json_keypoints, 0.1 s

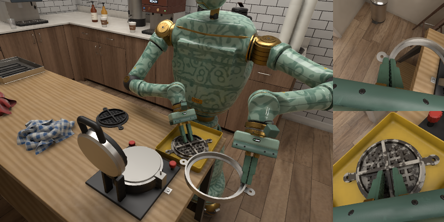R 395 76 32, 37 54 -76, 82 -57 0, 18. L 597 344 157, 63 12 -77, 20 -98 1, 2. Base. Camera 1044 348 604, -73 -43 -53, -53 85 4
{"right": {"points": [350.9, 11.5, 122.6, 379.2, 87.3, 31.9, 410.9, 65.5, 31.7]}, "left": {"points": [521.3, 329.2, 249.1, 599.2, 333.3, 157.3, 594.9, 354.9, 157.2]}, "base": [0.0, 0.0, 0.000]}

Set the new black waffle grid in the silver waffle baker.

{"right": {"points": [350.0, 11.8, 127.1, 378.3, 87.6, 36.4, 410.0, 65.8, 36.3]}, "left": {"points": [521.3, 329.3, 249.3, 599.2, 334.1, 157.6, 595.2, 353.8, 157.4]}}
